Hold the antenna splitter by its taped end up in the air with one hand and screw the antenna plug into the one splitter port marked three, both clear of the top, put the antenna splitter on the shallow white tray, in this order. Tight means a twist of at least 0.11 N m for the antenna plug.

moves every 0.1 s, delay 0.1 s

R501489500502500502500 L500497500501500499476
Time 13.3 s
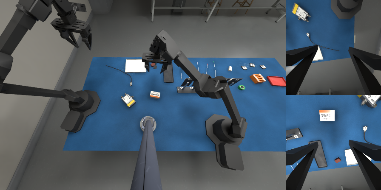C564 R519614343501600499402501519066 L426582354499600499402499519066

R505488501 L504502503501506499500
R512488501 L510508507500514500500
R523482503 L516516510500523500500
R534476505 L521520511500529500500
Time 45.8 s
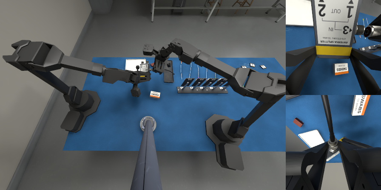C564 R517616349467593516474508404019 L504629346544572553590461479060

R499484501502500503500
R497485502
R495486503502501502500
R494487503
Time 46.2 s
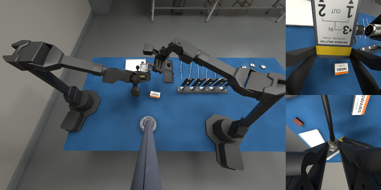C564 R517615350467593517474508404019 L504629346544572553590461479060

R494491503
R492492502
R491492502
R491493501
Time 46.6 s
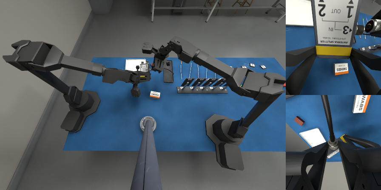C564 R515615351467593517473508404019 L504629346544572553590461479060

R491492501501500502500
R493492500495502504500
R494491499488504506500
R494491497482506508500
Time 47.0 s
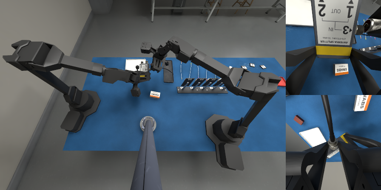C564 R514615352466593513470503405019 L504629347543573554590461481060

R495490497480506509500
R495490496479506509500
R495489496479506509500
R495489496479506509500
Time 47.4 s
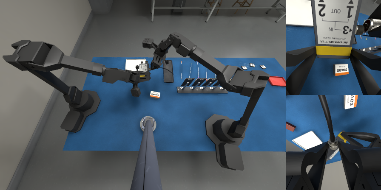C564 R514615352461592496464481409019 L504629347543573554590461481060

R495489496479506509500
R495489496480506509500
R495488496480506509500
R496488496480506509500
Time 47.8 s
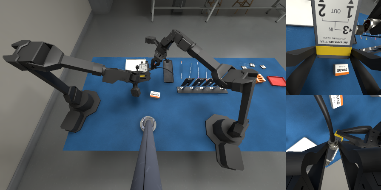C564 R514615351453585476458454422019 L503629347543573554590461481060

R496489496479506509500
R497491495479506508500
R498493496480506507500
R498493496486504505500
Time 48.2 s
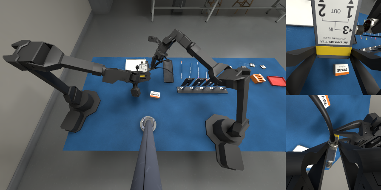C564 R514615351446575462456436437019 L504629347543573554590461480060

hold
hold
hold
R497492497500499502500
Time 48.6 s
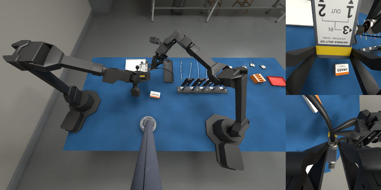C564 R514615351443570457455430445019 L504629347543573554590462480060

R497491496503498502500
R497488494508497501500
R498487493514495500500
R498484492520494499500
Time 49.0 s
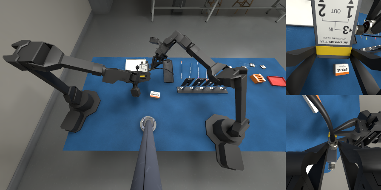C564 R515617351444572458455431443019 L503630347543573554590462480060

R497480491524492498500
R498479492525492498500
R499479494526492497500
R499479495526492497500
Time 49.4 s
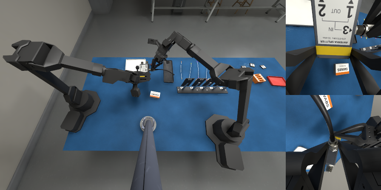C564 R515617350451582471457448426019 L504630346543573553590462479060

R499479496526492497500
R500479496526491497500
R501479497526491497500
R501479497526492497500
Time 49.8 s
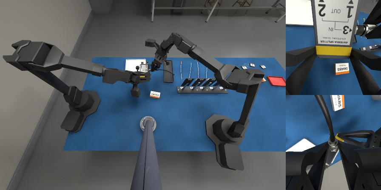C564 R515618349460591491464475410019 L504630346543573553590462479060

R501479498526492497500
R502479499526492497500
R502479500522493498500
R502479500
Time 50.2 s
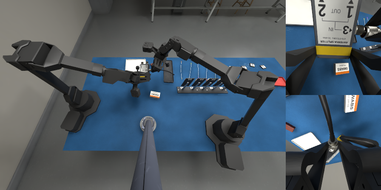C564 R515618349466594508470498404019 L504630346543573553590462479060

R502479500509498502500
R502479501
hold
R500478500504500504500
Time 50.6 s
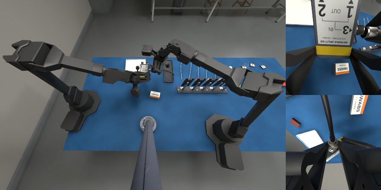C564 R516618349467594514473505404019 L504630346543573553590462479060

hold
hold
R500479499
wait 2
R503478500
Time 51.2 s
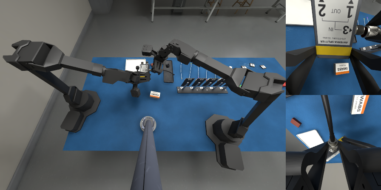C564 R516618349467593515473506404019 L504630346543573553590462479060

R505477501503501504500
hold
R504477502
hold
hold
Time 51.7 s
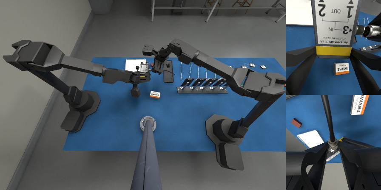C564 R516617349467593515473506404019 L504630346543573553590462479060

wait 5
R500479501
R499480502
R498482502502500503500
R497483502
R496486502
R494490502
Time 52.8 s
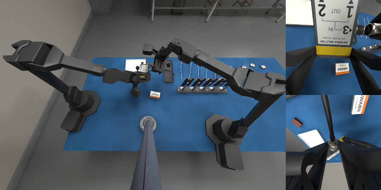C564 R516616350467593515473506404019 L504630346543573553590462479060

R493492503
R491493503
R491492502
R491492501500500502500
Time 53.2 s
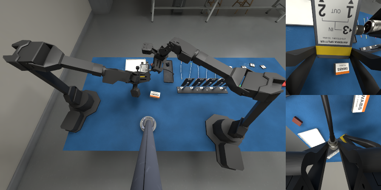C564 R515616351466593515472506404019 L504630346543573553590462479060

R492491500495502504500
R493491498488504506500 L504492499
R494491496482506508500
R494490495480506508500
